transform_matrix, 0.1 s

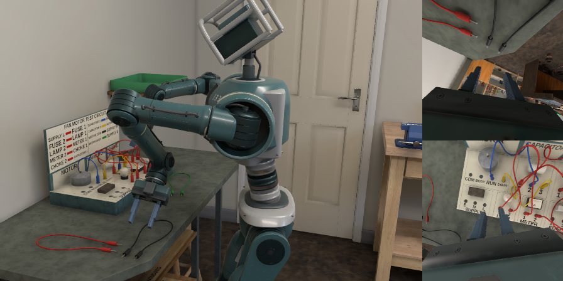R 458 -271 226, 41 6 -91, 13 -99 0, 26. L 340 158 103, 21 68 -70, -98 13 -17, 50. Base. Camera 62 1368 701, 6 -96 -27, -100 -6 1
right matrix: 0.900 0.133 0.414 0.458 0.120 -0.991 0.057 -0.271 0.418 -0.002 -0.908 0.226; gripper: 0.026
left matrix: 0.024 -0.977 0.214 0.340 -0.724 0.130 0.678 0.158 -0.690 -0.171 -0.704 0.103; gripper: 0.050
base: 0.000 0.000 0.000

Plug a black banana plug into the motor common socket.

left matrix: -0.108 -0.975 0.194 0.337 -0.647 0.218 0.731 0.162 -0.755 -0.047 -0.654 0.080
